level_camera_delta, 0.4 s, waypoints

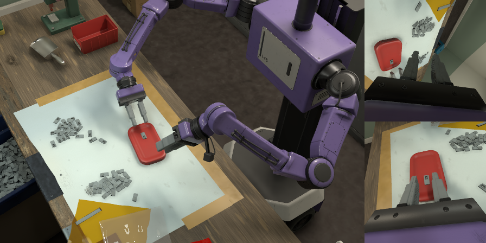R -129 1322 1099, 34 50 -79, -92 0 -39, 30. L -38 1209 902, -78 63 -2, -58 -72 -37, 30. Camera 1383, 1 77 64, 100 -1 0

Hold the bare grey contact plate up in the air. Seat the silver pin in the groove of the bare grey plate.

R485454535500500500500 L500500500
